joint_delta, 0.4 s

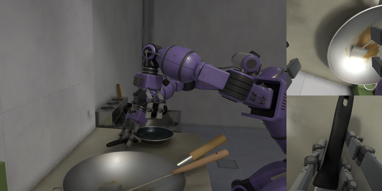R joints 128 26 -90 61 -82 46 0, 742 251 51, 28 48 -83, 89 -46 3, 32. L joints 132 100 -77 91 95 -102 70, 600 450 256, 12 13 -98, -76 64 0, 128. Torso joints 278. Camera 336 1398 532, 26 -94 -20, -96 -27 1

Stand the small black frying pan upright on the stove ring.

R500500500500500500500468
